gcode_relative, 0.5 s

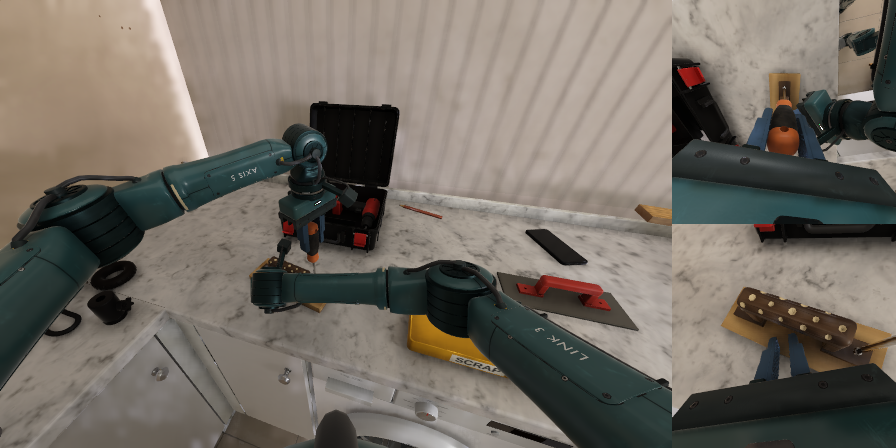R 539 136 34, 67 10 -74, 12 -99 -2, 14. L 526 52 189, 2 0 -100, -76 65 -2, 33. Base. Head 0 35. Camera 115 0 526, 82 0 -58, 0 -100 0

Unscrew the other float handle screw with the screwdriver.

T2 G91 G1 X-1.2 Y-0.9 Z-0.9 A0.2 B-0.1 C64.4 S0.0
